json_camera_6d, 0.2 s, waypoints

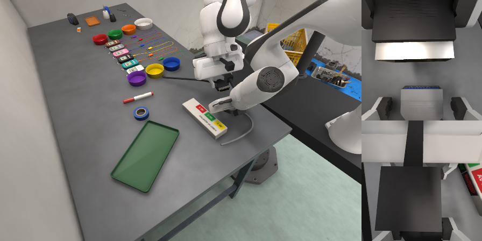R 165 -154 769, 21 93 30, -95 27 -17, 46. L 197 -61 758, -13 16 98, 95 -26 17, 76. Camera 577, -4 -63 -77
{"right": {"position": [0.165, -0.154, 0.769], "rotation": [0.241, 0.248, -0.939, -0.947, 0.273, -0.171], "gripper": 0.046}, "left": {"position": [0.197, -0.061, 0.758], "rotation": [-0.279, -0.953, 0.118, 0.952, -0.258, 0.166], "gripper": 0.076}}

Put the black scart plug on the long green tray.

{"right": {"position": [0.153, -0.160, 0.746], "rotation": [0.293, 0.232, -0.928, -0.926, 0.311, -0.214], "gripper": 0.037}, "left": {"position": [0.200, -0.065, 0.734], "rotation": [-0.286, -0.942, 0.178, 0.952, -0.257, 0.168], "gripper": 0.076}}
